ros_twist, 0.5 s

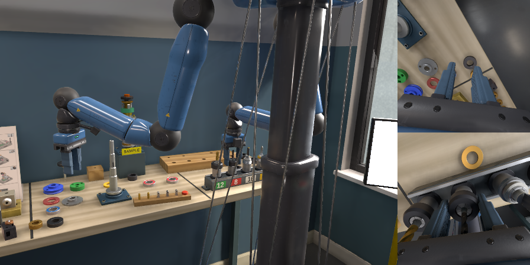R 282 -163 103, 0 0 -100, -29 -96 0, 49. L 351 490 190, 0 -1 -100, -59 81 0, 30. Base. Camera -647 768 548, 76 -60 -24, -62 -79 2

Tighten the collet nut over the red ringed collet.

right_twist: {linear: {x: 0.000, y: 0.000, z: 0.000}, angular: {x: 0.00, y: 0.00, z: -2.08}}
right_gripper: {position: 0.039}
left_twist: {linear: {x: 0.000, y: 0.000, z: 0.000}, angular: {x: 0.00, y: 0.00, z: 0.00}}
left_gripper: {position: 0.030}
cmd_vel: {linear: {x: 0.000, y: 0.000}, angular: {z: 0.000}}
